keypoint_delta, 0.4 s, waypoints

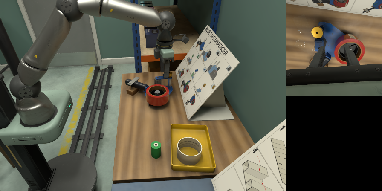R 75 454 798, 0 100 0, 21 0 -98, 45. Base. Camera 589, -3 59 81, 100 5 0

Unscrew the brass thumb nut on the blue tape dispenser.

R529503546514500496484500502 B500500500
